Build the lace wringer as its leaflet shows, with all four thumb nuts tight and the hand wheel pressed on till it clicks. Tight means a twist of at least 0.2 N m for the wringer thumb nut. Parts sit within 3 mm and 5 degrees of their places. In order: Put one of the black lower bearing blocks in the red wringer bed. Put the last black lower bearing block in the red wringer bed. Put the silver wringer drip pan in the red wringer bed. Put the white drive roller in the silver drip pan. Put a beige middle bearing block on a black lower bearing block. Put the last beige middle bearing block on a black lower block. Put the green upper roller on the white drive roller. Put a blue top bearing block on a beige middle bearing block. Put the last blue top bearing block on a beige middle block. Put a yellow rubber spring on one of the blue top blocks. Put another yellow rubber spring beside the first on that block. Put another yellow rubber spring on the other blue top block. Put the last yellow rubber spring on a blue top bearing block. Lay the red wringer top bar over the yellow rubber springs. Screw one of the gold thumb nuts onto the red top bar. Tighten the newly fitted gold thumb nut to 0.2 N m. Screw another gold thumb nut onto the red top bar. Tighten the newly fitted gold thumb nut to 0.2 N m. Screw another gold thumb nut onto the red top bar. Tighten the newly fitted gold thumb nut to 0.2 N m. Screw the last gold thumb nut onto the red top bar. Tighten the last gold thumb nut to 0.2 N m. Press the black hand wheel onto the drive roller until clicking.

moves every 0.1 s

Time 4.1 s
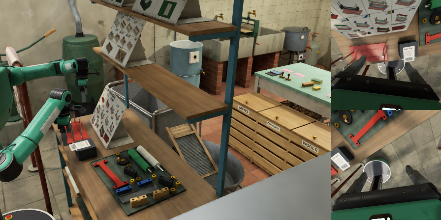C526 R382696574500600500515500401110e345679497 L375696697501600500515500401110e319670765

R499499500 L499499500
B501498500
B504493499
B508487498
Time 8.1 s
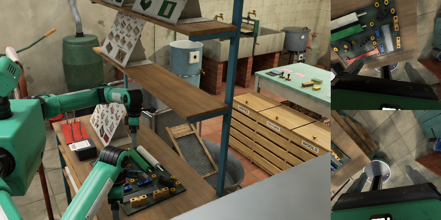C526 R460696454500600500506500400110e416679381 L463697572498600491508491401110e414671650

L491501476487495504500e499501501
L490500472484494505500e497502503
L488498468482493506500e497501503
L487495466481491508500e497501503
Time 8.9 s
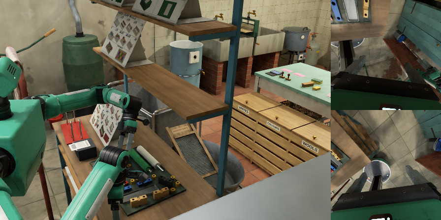C526 R459696454500600500506500400110e416679381 L454691541485572432548445431110e411671653

L494471466475482521500e496504503
L499468469474480524500e495504504
L505466474474478527500e494503505
L511464481475477530500e495504503
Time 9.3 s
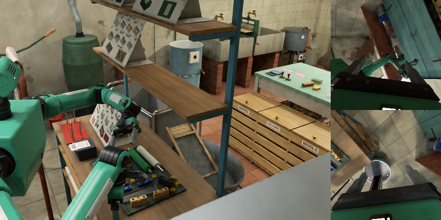C526 R460696454500600500506500400110e416679381 L455677528491535407584452473110e409672655

L518465487475476534500e495505503
L525469493475475537500e495506503
L530476500476474541500e494506504
L534483507475474547500e493506505
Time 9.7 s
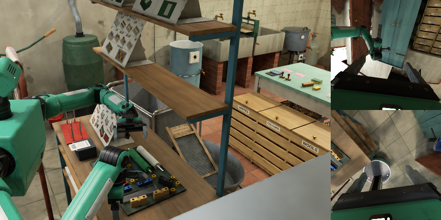C526 R460696454500600500506500400110e416679381 L467665526519501402598508519110e406673657

L537493514475474551500
L536505519475475554500
L533518522474475556500
L528531525473475558500
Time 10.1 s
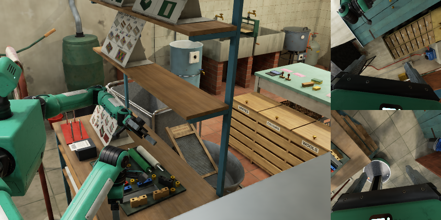C526 R460696454500600500506500400110e416679381 L483669535557496418546584529110e403675659

L521542527473475558500e495508502
L512552528474474557500e496506501
L501558528477472555500e496506502
L490563528480472553500e496504502
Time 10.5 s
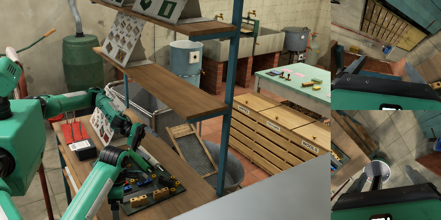C526 R460696454500600500506500400110e416679381 L486693548577529443459591491110e400679660

L479563527483471549500e496503503
L470562527486470546500e497503501
L461558526490471544500e497503501
L456551524494472540500e498503501
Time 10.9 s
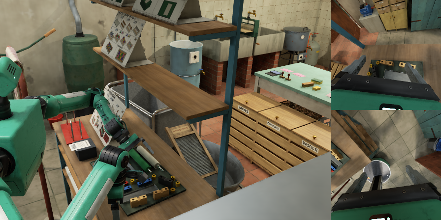C526 R460696454500600500506500400110e416679381 L472720559563570465426541447110e397680662

L452544523497473536500e499502500
L450537522500475533500
L450529520502477529500
L452522518504479526500
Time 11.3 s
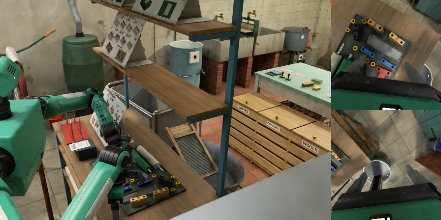C526 R460696454500600500506500400110e416679381 L451736569533593484440507420110e395682663

L455517517505482523500
L461512515506485519500
L467508513506488515500
L472504510505491512500
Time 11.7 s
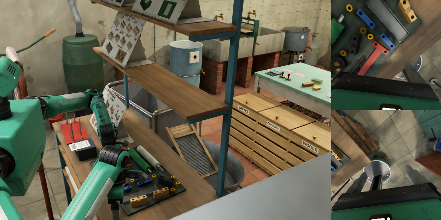C526 R460696454500600500506500400110e416679381 L436741574511599495457500410110e394683663

L478502508504493510500
L484501506503495507500
L491500503502497504500
L496500501
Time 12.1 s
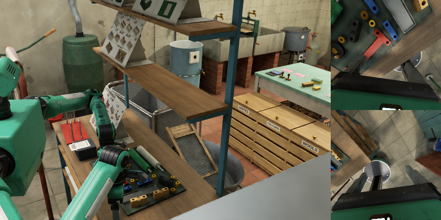C526 R460696454500600500506500400110e416679381 L428742577500600500465500406110e394683663

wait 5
L499498500
hold
hold
hold
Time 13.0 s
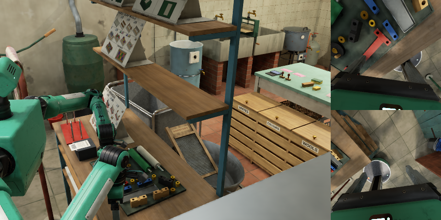C526 R460696454500600500506500400110e416679381 L428742577500600500465500406110e394683663

L503501506501492503484
L509504513502482506500
L514506519502474509500
L518507523501468512500
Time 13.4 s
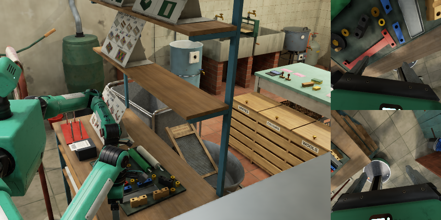C526 R460696454500600500506500400110e416679381 L432744582491600501489500401094e393683663

L519507525500465513500e496498503
L519506524499465513500
L520506522496465512500
L521507521495466511500
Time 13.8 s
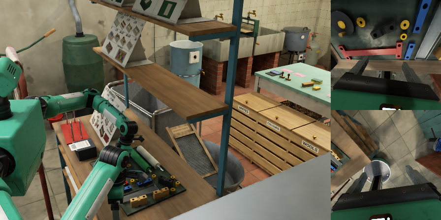C526 R460696454500600500506500400110e416679381 L440746592475596490536500407094e391683665

L521506521494467510500
L519506518493469509500
L515504514494476506500
L510502509496484503500
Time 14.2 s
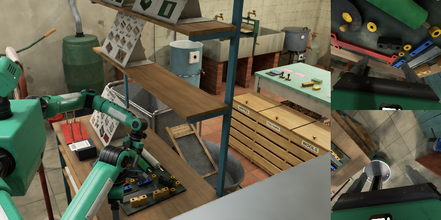C526 R460696454500600500506500400110e416679381 L450750601471589465578500437094e386685667

L505500504498492501500
hold
hold
hold
hold
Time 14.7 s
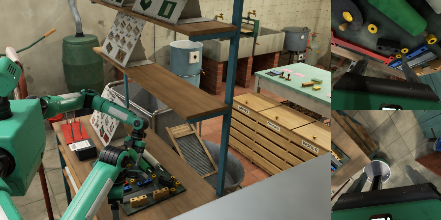C526 R460696454500600500506500400110e416679381 L451750602473588462582500443094e386685667

L501511500
L502523500e506507495
L502528500e507508494
L501526500
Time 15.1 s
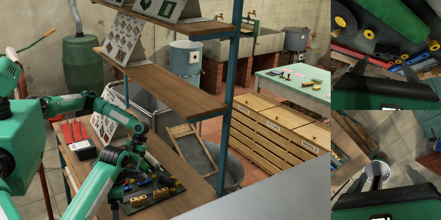C526 R460696454500600500506500400110e416679381 L452758603473588462582500443094e387688666

L499520500
L499513500
L499506500
hold
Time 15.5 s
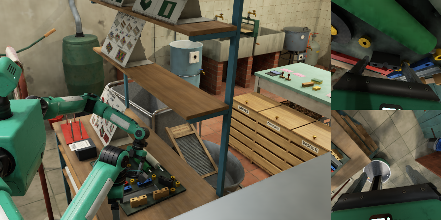C526 R459696454500600500506500400110e416679381 L453765603473588462582500443094e388690664

hold
L499499500500500500460
L499499500500500500460
L499499500500500500460
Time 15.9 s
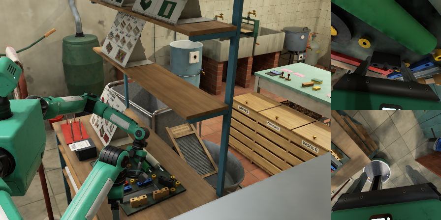C526 R460696454500600500506500400110e416679381 L453765603473588462582500443079e388690664

L499499500500500500490
L499499500500500499490
L499499499500500499490
L499499499500500500500
hold
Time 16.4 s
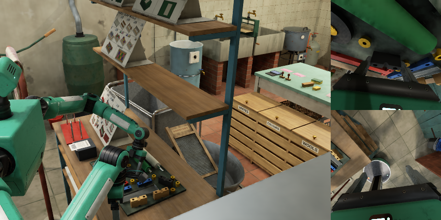C526 R459696454500600500506500400110e416679381 L453765603473588462582500443079e388690664

hold
hold
L499499500
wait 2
L499490500
L499478500
L498464501
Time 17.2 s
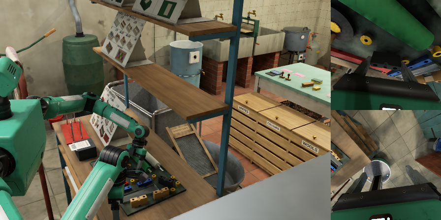C526 R460696454500600500506500400110e416679381 L452761603473588462582500443079e387689665

L495456504500499500500
L484460515500495500500
L472469525500492500500
L465478532499490501500
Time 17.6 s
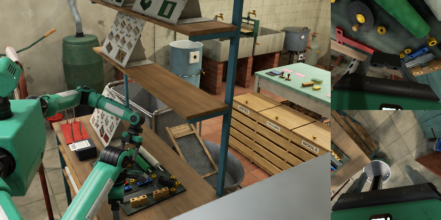C526 R460696454500600500506500400110e416679381 L446745609477589460586500449079e376680672

L463483534499490501500
L463485535500489500500
L464486534500489500500
L464485534500490501500
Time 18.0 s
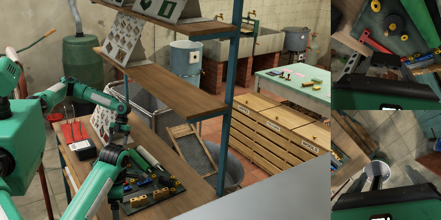C526 R459695454500600500506500400110e416679381 L432739623483589457592499462079e353668679

L463485534500490501500
L463486534500489500500
L463486535500489500500e453473496
L463485535500490500500
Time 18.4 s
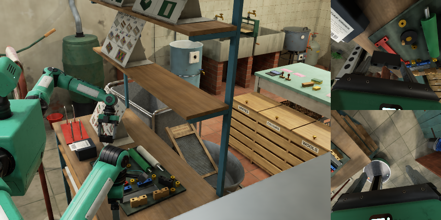C526 R459695454500600500506500400110e416679381 L413732640491588454598499480079e331655678

L464485535500489500500
L464486534500489501500
L464486534500490501500
L463486535500490500500
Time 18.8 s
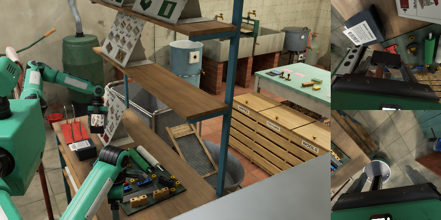C526 R459696454500600500506500400110e416679381 L397726656498588453600500496079e312644673

L463487536500489500500
L463490536500489500500
L462492536500489500500e473490484
L462494536500489501500e477494486
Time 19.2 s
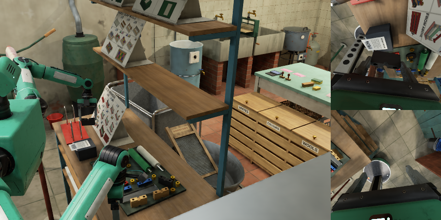C526 R459696454500600500506500400110e416679381 L381721672507588453599499513079e298637665

L462496536500489501500e480495487
L462499536501489500500e484496489
L463501536501489500500e487498491
L464501535500490500500e490501494
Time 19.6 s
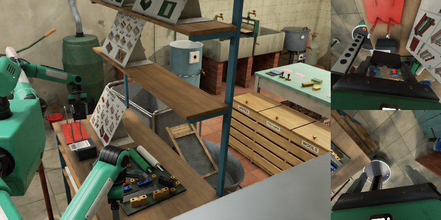C526 R459695454500600500506500400110e416680381 L364721689515588455595499530079e290635660

L466501532500490500500e492502495
L473500525501492501500e495502497
L482500516501495501500e498501499
L491499507
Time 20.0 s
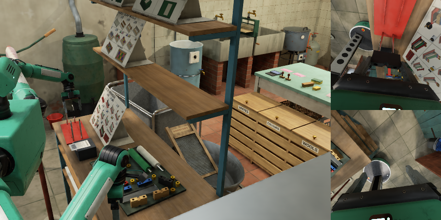C526 R459695454500600500506500400110e416679381 L352722700520588457591500541079e287636658

hold
L499499499500500500500
hold
L500499497
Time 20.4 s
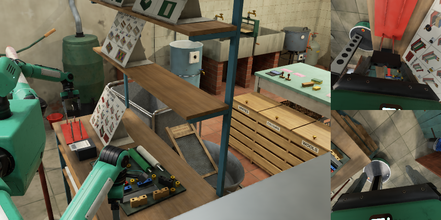C526 R460696454500600500506500400110e416679381 L351722701520588457591500542079e287636658

L503502491
L506505485500499500500
L507505484
L506504485
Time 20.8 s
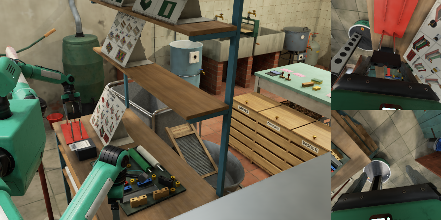C526 R460696454500600500506500400110e416679381 L354725695520588458591500542079e287636658

L503502491
hold
L499499499
hold
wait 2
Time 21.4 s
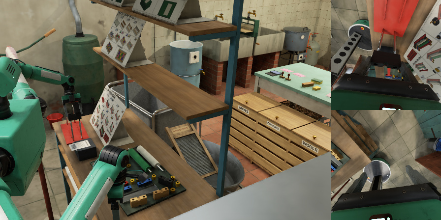C526 R459695454500600500506500400110e416679381 L355725694520588457591500542079e286636657

L499498498
hold
hold
hold
L499500499
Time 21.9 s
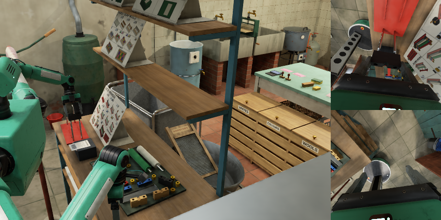C526 R459695454500600500506500400110e416679381 L355725694520588457591500542079e286636657

L499502499
L499503499
L499504499
L499505499
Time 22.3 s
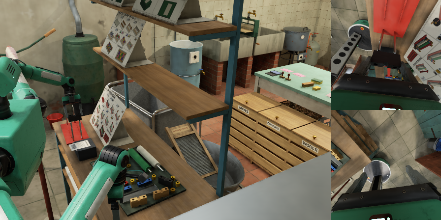C526 R459695454500600500506500400110e416679381 L355727694520588457591500543079e287636658

L499504498
L499504498
L499503499
hold
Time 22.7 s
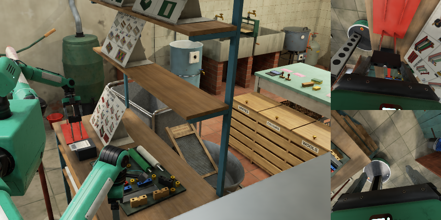C526 R459695454500600500506500400110e416679381 L355729694520588457591500542079e287637658

hold
L500512499
L499526498
L499535499
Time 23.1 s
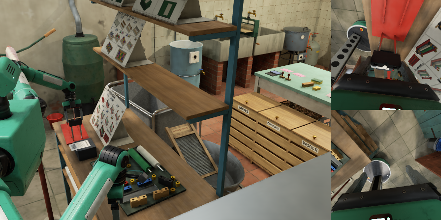C526 R459696454500600500506500400110e416679381 L355737694520588457591500542079e289639660

L500540499500499500500
L500543499
L499543498e512520511
L499536498
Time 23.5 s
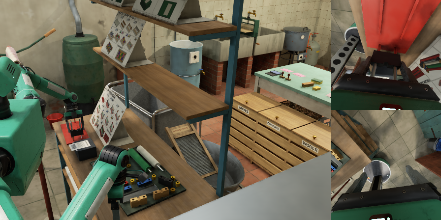C526 R460695454500600500506500400110e416679381 L355756694520588457591500542079e294648665

L499528498
L499518498501499500500
L500510499
L500504498
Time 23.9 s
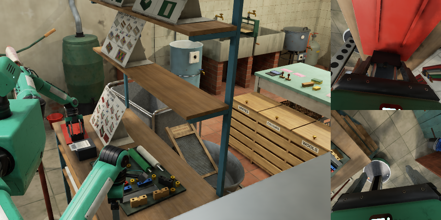C526 R459695454500600500506500400110e416679381 L355763694521588457591500542079e298652668

hold
hold
L499499500500500500500
hold
hold
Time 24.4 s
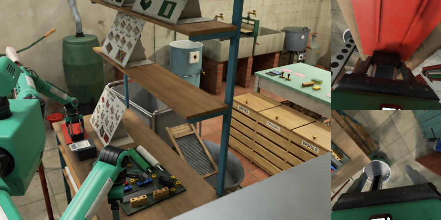C526 R460696454500600500506500400110e416679381 L355763694521588456591500542079e298652668

hold
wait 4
L499499499500500500514
L499499499500500500512
hold
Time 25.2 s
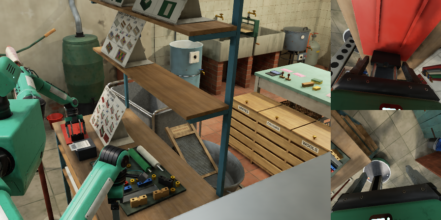C526 R460695454500600500506500400110e416679381 L355763694521588456591500542093e298652668

hold
hold
L499492499501499500500
L499481498501499501500
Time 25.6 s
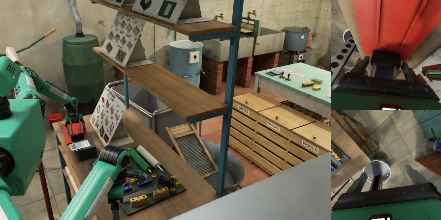C526 R460695454500600500506500400110e416679381 L355762694521588457590500543091e297651667

L499467498
L500454498
L499447498
L499446498
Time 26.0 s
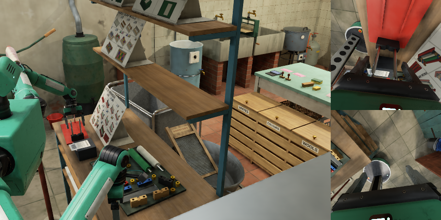C526 R459695454500600500506500400110e416679381 L355747694520588458590500543091e291642662

L506451494500501499500
L515457487500503499500
L525473478499505500500
L535491471499507500503
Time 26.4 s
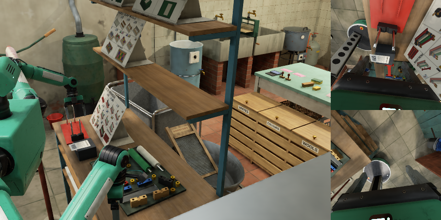C526 R459695454500600500506500400110e416679381 L360727690519589458592499540091e289635659

L540503468499509500500e518507514
L541505467500509500500e520509515
L540505467500508499500
L540505467500508499500
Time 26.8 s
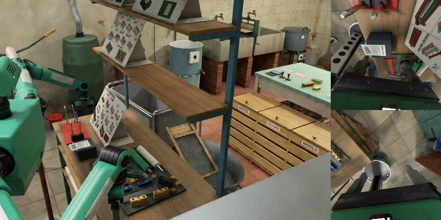C526 R460696454500600500506500400110e416679381 L380728674512588455596500527094e298638665

L539506467500508500500
L540506467500508500500
L540506468500508500500
L540507467500508500500
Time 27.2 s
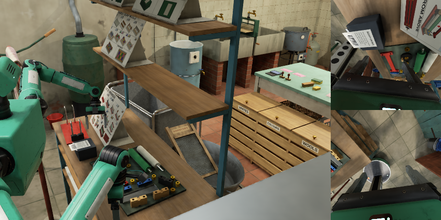C526 R460696454500600500506500400110e416679381 L399731660506589454599501514094e312644673

L540507467500508499500
L540507467500508499500
L539507468500508500500
L539507468500508500500
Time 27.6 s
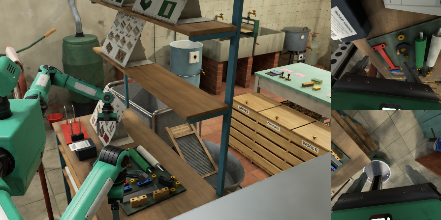C526 R459695454500600500506500400110e416679381 L417735646500588453600501502094e330654678

L540506468500508499500
L540506468500508499500
L540507468500508499500
L539507468500508500500
